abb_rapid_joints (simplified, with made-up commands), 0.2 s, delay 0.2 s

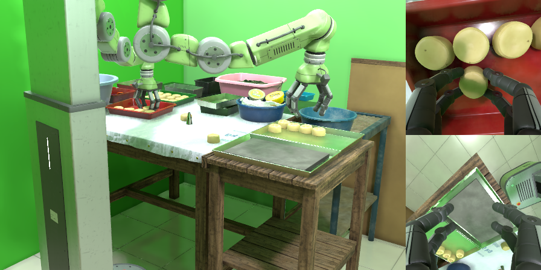R joints 40 -8 74 45 128 149 -69, 440 -450 195, 6 12 -99, -88 47 0, 62, tips 18 -39 147, 18 39 146, -18 39 146, -18 -39 146. L joints 31 29 16 42 147 106 35, 535 469 22, 0 0 -100, -17 99 0, 30, tips 18 23 147, 18 -23 147, -18 -22 147, -18 22 146. Torso joints 740. Base. Camera -756 -1250 530, 66 69 -28, 72 -69 1
T_ROB_R: MoveAbsJ [39.6,-7.5,74.2,45.0,127.6,148.7,-69.4], v10, fine, tool0;
T_ROB_R: g_MoveTo 61.8;
T_ROB_R: Set_thumb [18.4,-39.0,146.5];
T_ROB_R: Set_index [18.4,38.8,146.3];
T_ROB_R: Set_middle [-18.4,38.8,146.3];
T_ROB_R: Set_ring [-18.4,-38.8,146.3];
T_ROB_L: MoveAbsJ [31.0,28.8,16.3,42.1,146.8,105.7,35.3], v10, fine, tool0;
T_ROB_L: g_MoveTo 29.6;
T_ROB_L: Set_thumb [18.4,22.6,146.7];
T_ROB_L: Set_index [18.4,-23.0,146.6];
T_ROB_L: Set_middle [-18.4,-22.1,146.8];
T_ROB_L: Set_ring [-18.4,21.9,146.3];
Set_torso [739.6];
Set_base [0.0,0.0,0.0];

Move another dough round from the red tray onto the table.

T_ROB_R: g_MoveTo 62.4;
T_ROB_R: Set_thumb [18.4,-39.3,146.5];
T_ROB_R: Set_index [18.4,39.1,146.3];
T_ROB_R: Set_middle [-18.4,39.1,146.3];
T_ROB_R: Set_ring [-18.4,-39.1,146.4];
T_ROB_L: MoveAbsJ [31.0,26.5,20.4,44.5,143.9,111.7,32.4], v100, fine, tool0;
T_ROB_L: g_MoveTo 26.2;
T_ROB_L: Set_thumb [18.4,21.2,146.6];
T_ROB_L: Set_index [18.4,-21.0,146.6];
T_ROB_L: Set_middle [-18.4,-20.8,146.7];
T_ROB_L: Set_ring [-18.4,20.0,146.3];
